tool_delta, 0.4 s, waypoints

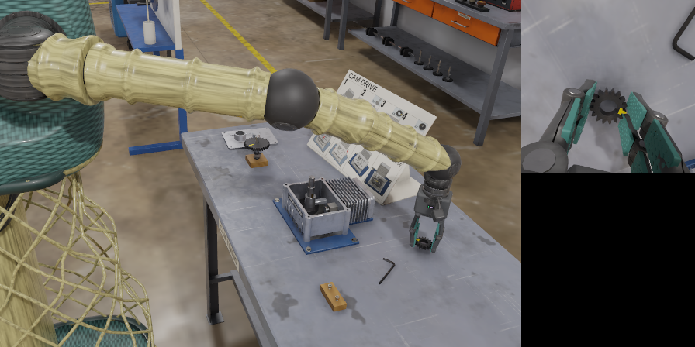R 452 854 1099, 1 100 -1, -91 1 41, 40. Base. Camera 1757, 1 52 86, 100 -3 0

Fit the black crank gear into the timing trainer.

R496560444500499452490 B500500500
